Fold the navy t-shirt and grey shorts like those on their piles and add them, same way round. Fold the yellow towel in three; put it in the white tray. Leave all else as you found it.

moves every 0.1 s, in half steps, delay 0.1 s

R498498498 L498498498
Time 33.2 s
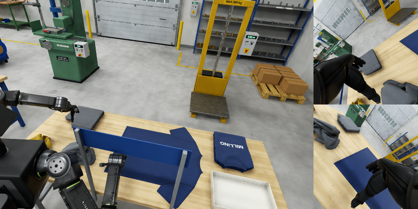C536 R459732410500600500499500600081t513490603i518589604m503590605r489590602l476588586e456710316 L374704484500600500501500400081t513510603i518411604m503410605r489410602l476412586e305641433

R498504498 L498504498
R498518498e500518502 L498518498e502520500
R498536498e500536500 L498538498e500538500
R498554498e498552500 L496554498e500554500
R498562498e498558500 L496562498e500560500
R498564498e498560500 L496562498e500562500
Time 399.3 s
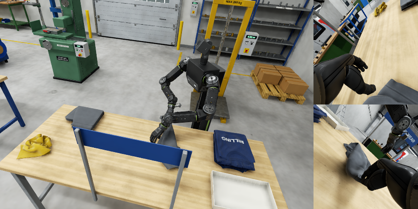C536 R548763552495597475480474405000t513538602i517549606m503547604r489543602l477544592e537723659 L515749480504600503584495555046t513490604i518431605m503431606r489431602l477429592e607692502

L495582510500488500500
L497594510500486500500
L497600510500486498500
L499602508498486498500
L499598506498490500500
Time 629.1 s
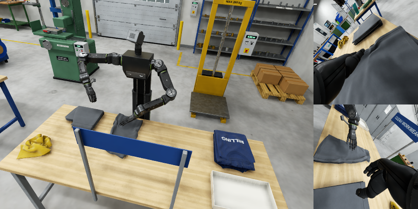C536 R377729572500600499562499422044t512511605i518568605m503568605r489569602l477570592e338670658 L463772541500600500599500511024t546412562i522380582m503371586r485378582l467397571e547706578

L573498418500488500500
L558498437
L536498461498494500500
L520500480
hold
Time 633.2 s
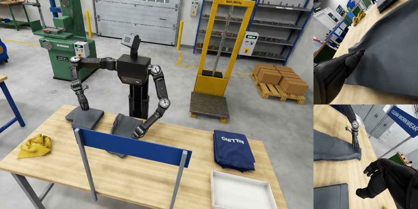C536 R370729542500600499562499421044t512511605i518568605m503568605r489569602l477570592e331670628 L459789494500600500595500532024t546412562i522380582m503371586r485378582l467397571e528714548

L438498495500496500500
L438498497
L438498499500496500500
L442498501e445496491
L444498501498496500500e447494491
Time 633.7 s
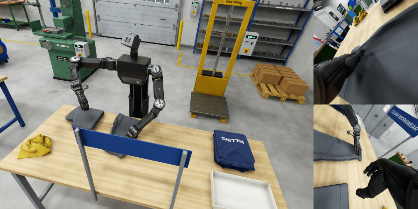C536 R370729542500600499562499421044t512511605i518568605m503568605r489569602l477570592e331670628 L447789493500600500594500534024t546412562i522380582m503371586r485378582l467397571e517715546

L446498501
L446498501500496500500
L448498501500496500500i500500499
L452498502
L462496503
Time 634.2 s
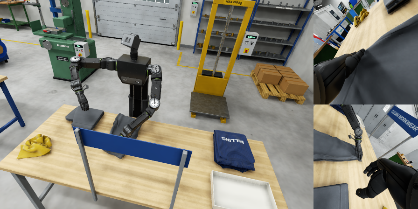C536 R370729542500600499562499421044t512511605i518568605m503568605r489569602l477570592e331670628 L436789493500600500593500537024t546412562i522380582m503371586r485378582l467397571e507714546

L472496502498498500500
L484496503
hold
hold
hold
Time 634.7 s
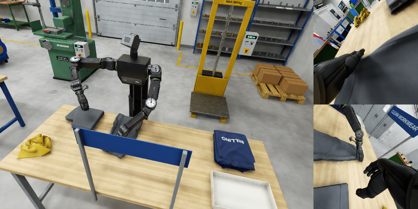C536 R370729542500600499562499421044t512511605i518568605m503568605r489569602l477570592e331670628 L431789493500600500593500538024t546412562i522380581m503371586r485378582l467397571e503714546

hold
L502486504
L501470506500502502500
L501446508
L501430510502504502500
L503424512502504500500
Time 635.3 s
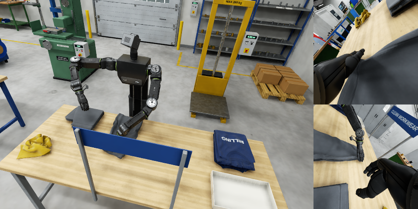C536 R370729542500600499562499421044t512511605i518568605m503568605r489569602l477570592e331670628 L431784493500600499593500537024t546412562i522380581m503371586r485378582l467397571e507712544

L503428516502506500500
L506444519500506500500
L510456519500508500500e531478489
L518468522500508500500
L526474522502508500500
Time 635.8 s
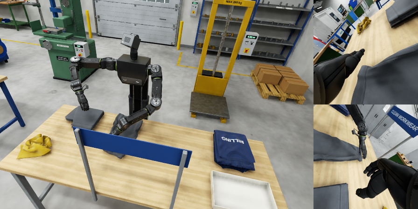C536 R370729542500600499562499421044t512511605i518568605m503568605r489569602l477570592e331670628 L432773496500600499594500533024t546412562i522380581m503371586r485378582l467397571e515707541

L536476521502508500500
L546480524502508500500
L554480525500508500500
L564482526500508500500
L572484526500508500500
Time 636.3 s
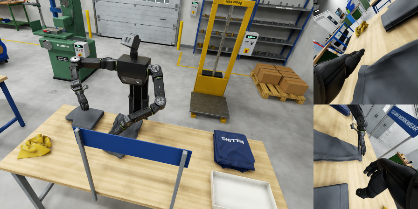C536 R370729542500600499562499421044t512511605i518568605m503568605r489569602l477570592e331670628 L439768500500600500596500528024t546412562i522380581m503371586r485378582l467397571e525705542

L580486527
L588486530502506500500
L596486530502508500500
L604488531502508500500
L612490532502508500500e591472536
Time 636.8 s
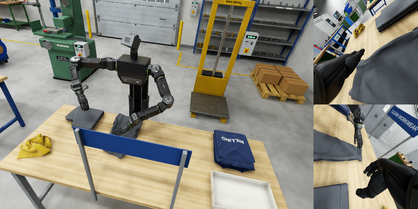C536 R370729542500600499562499421044t512511605i518568605m503568605r489569602l477570592e331670628 L455766505500600500597500524024t546412562i522380581m503371586r485378582l467397571e542703546

L620492533500508500500
L628494533500508500500
L634496534502508500500
L639496536502508500500
L637496536
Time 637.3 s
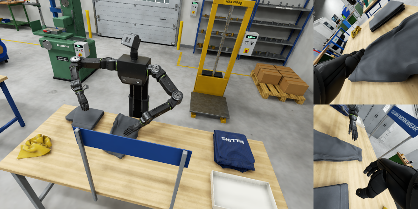C536 R370729542500600499562499421044t512511605i518568605m503568605r489569602l477570592e331670628 L478764511499600500598501519024t546412562i522380581m503371586r485378582l467397571e561697556

L632498534500506500500
L612498528
L588500522500504498500
L557498513
hold
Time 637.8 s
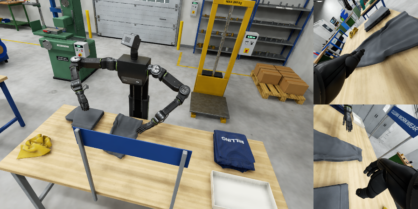C536 R370729542500600499562499421044t512511605i518568605m503568605r489569602l477570592e331670628 L501764516499600499599501515024t546412562i522380581m503371586r485378582l467397571e572691567

hold
L504500502502500500500
hold
hold
hold
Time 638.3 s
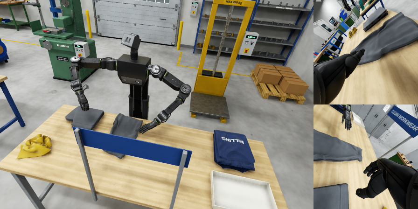C536 R370729542500600499562500421044t512511605i518568605m503568605r489569602l477570592e331670628 L503764517500600500599500515024t546412562i522380581m503371586r485378582l467397571e573691568

Li500500501
Lt509507504i499504505m500502502r500501501
Lt519528518i498513513m500511510r501505505l500501501
Lt512553532i497520517m500521515r502513511l503504506
Lt483571537i496525517m500531515r503519514l507511512
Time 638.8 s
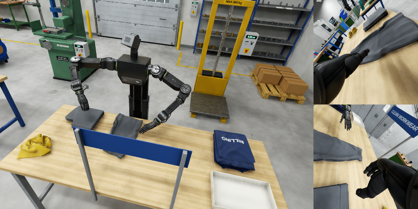C536 R370729542500600499562500421044t512511605i518568605m503568605r489569602l477570592e331670628 L503764517500600500599500515038t564438579i520391593m503383596r486384588l467398573e573691568

Lt451572524m500528509r503523514l508511510
Lt458547509i499511505m500517504l506510508
Lt473524499r501511505
Ll501502502
Lt494503499l501501501
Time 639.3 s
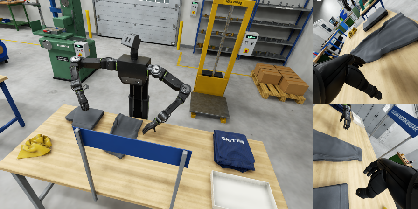C536 R370729542500600499562500421044t512511605i518568605m503568605r489569602l477570592e331670628 L503764517500600500599500515081t516509604i518411604m504410605r489409602l475411585e573691568

B496500500
B485502500
R502498504 Lt500501500 B470504500
B455506500
B445506500
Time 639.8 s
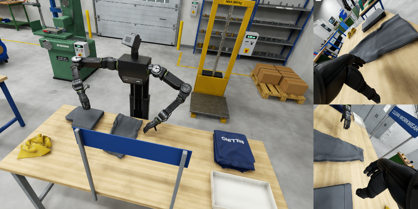C536 R373730551500600500562500421044t512511605i518568605m503568605r489569602l477570592e335670639 L507765526500600501599500515081t513510603i518410604m504411605r489409602l476412586e577690578

B442507499
B445507499
B453506500
B465504500
B482502500
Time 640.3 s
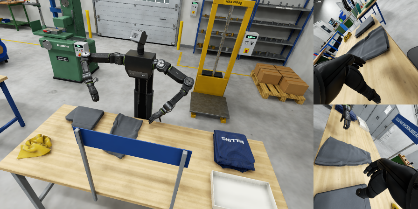C536 R383729577500600499562499421044t512511605i518568605m503568605r489569602l477570592e343670662 L516764552499600500599501515081t513511603i518410604m504411605r489409602l476412586e585691602

hold
hold
hold
hold
hold
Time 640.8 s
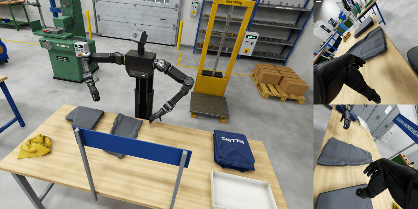C536 R382729577500600500562500421044t512511605i518568605m503568605r489569602l477570592e344670664 L515764552500600501599500515081t513511603i518410604m504411605r489409602l476412586e585691603

hold
hold
hold
hold
R502500500500504500500t500498500i500502500m500501500r500502500l500502500 L496494500500496500500t500494501i500504501m500502500r500502500l500501501
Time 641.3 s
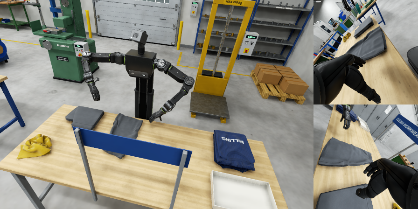C536 R383729577500600500562500421044t512511605i518568605m503568605r489569602l477570592e344670664 L516764552500600500599500515081t513511603i518410604m504411605r489409602l476412586e585691603

R506500501502506500500t500495500i500505500m500505500r500505500l500505500 L490486499500490498500t500491501i500509501m500505500r500505500l500504502
R510500499502512502500t500495500 L480478494500482498500t500493501m500505500
R514502495504516502500 L473472490502476496500m500505500r500504500
R519506490506520503500l500501500 L465466487502470496500t500497500i500502500m500501500r500505500l500502501
R523508488506524503500 L461464487503464494500t499500500i500500501m500503500l500503502
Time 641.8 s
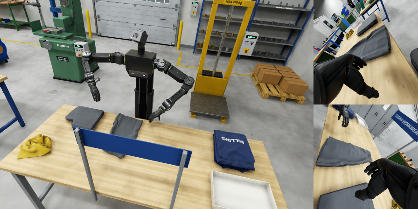C536 R384730577499600501555502417054t512506605i518573605m503573605r489573602l477575592e344670662 L512760551501600502597498526071t513502605i518420605m504417605r489417603l476416588e585690602

R529510488506524503500 L459462488503462494500
R533510489506526503500 L457462488503462494500t500501500
R537510489506526503500 L457464490503462494500
R539510487506526503500 L459466490503460494500
R541512486506526503500 L459468492503460494500
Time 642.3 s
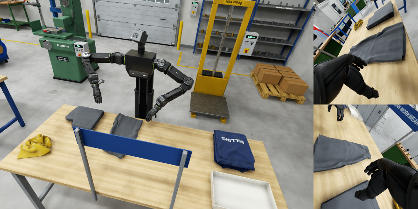C536 R390732574498600506540507409055t512506605i518573605m503573605r489573602l476575592e345670655 L504754549505600505587493549070t513502604i518419606m504419605r489419603l476419589e582690598

R541514486506526503500 L459470492503460494500i500500499
R543514486506526503500 L458472494503462494500
R545514486506524503500 L458474496505462494500
R547514486506524503500 L458478498505462494500
R549516486506526503500t500497500i500503500m500503500r500503500l500502499e522498434 L458480498503460494500t500497500i500504500m500503500r500502500l500502501
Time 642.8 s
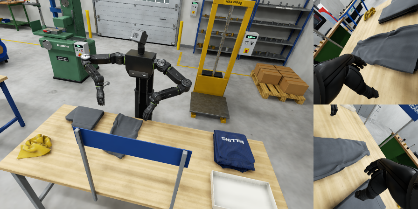C536 R399735571498599511524511404055t512506605i518573605m503573605r489573602l476575592e347671645 L496749547508599509571488570070t513502604i518419605m504419605r489419603l476419589e576692593

R551518486506528503500t500496500i500504500m500504500r500504500l500503499e528502430 L460482500503462494500i500503500m500501500r500504500l500503501
R554518485504532502500 L460484500502462496500t500489501i499507501m500503500
R558518485504536500500 L460486502502464496500t500499500i500502500m500501500
R562520483502538500500 L459488506502466498500t500492500i500505500m500503500e457508468
R568520484502538500500 L461488509502466498500t500503499i500498500m500502500l501501501e457498466
